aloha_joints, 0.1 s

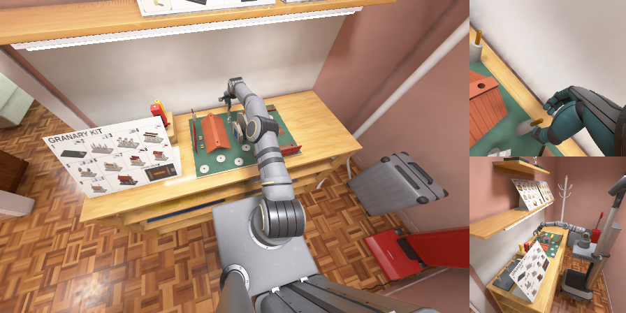R joints 11 74 27 32 -27 41 0, 733 -14 101, 0 0 -100, 100 5 0, 36, tips 13 15 104, 18 64 105, 4 63 105. Torso joints 577. Base. Head -15 58. Camera 7 141 715, 51 -14 -85, -26 -97 0
[0.196, 1.284, 0.480, 0.556, -0.469, 0.709, 0.003, 0.44, 0.013, 0.015, 0.104, 0.018, 0.064, 0.105, 0.004, 0.063, 0.105, 0.577, 0.000, 0.000, 0.000, -0.261, 1.011]

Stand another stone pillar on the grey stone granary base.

[0.192, 1.350, 0.468, 0.549, -0.472, 0.649, 0.001, 0.45, 0.013, 0.015, 0.105, 0.018, 0.064, 0.105, 0.004, 0.063, 0.105, 0.577, 0.000, 0.000, 0.000, -0.261, 1.011]
